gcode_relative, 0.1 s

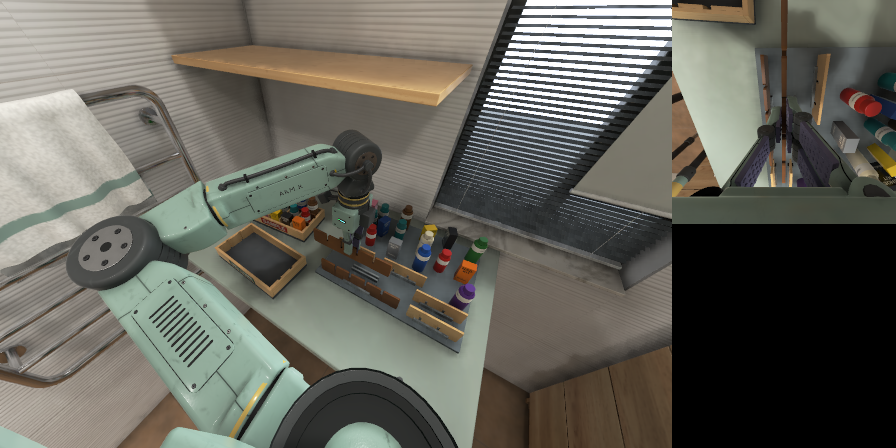R 599 85 116, 0 0 -100, 95 -31 0, 4. Base. Camera 235 21 545, 70 19 -69, 26 -96 0

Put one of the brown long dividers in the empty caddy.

G91 G1 X-1.2 Y21.4 Z0.2 A0.0 B-0.2 C-0.3 S0.0
